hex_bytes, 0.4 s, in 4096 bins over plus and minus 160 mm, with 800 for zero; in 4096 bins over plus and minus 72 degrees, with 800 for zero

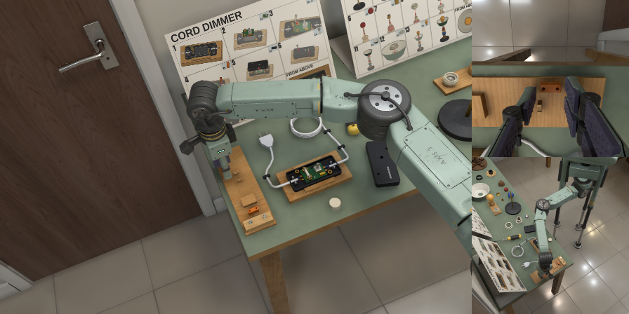R -172 926 643, 0 100 0, -34 0 94, 35. Base. Camera 966, -12 80 58, 99 15 0

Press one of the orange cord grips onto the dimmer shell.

8048008428047FF800B58800800800
